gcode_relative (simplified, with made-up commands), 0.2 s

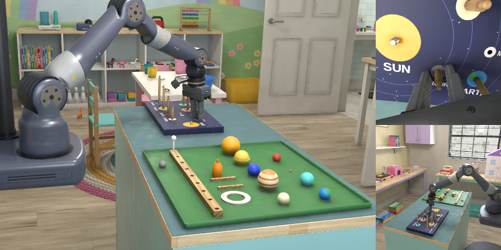R 605 265 39, 8 4 -100, -43 90 0, 23. Base. Camera 104 -1400 523, 26 92 -29, 97 -26 3

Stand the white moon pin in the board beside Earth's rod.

G91 G1 X0.1 Y0.1 Z5.1
